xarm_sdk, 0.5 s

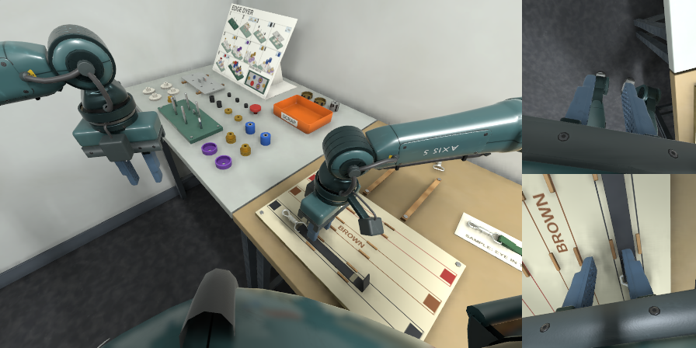R 333 -175 29, 0 1 -100, -50 87 0, 32. L 433 153 143, 0 0 -100, 0 -100 0, 32. Base. Camera 108 -13 446, 69 -12 -71, -16 -99 0
right.set_servo_cartesian([333.3, -175.4, 29.2, 179.8, 0.3, -150.0])
right.set_gripper_position(245)
left.set_servo_cartesian([433.2, 153.4, 143.0, 180.0, -0.2, 0.1])
left.set_gripper_position(250)
base.move(0.0, 0.0, 0.0)

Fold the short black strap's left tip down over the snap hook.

right.set_servo_cartesian([338.0, -185.1, 52.2, 180.1, 0.1, -151.8])
right.set_gripper_position(249)
left.set_servo_cartesian([434.1, 153.5, 142.2, 180.0, -0.1, 0.0])
base.move(0.2, 0.2, 0.0)
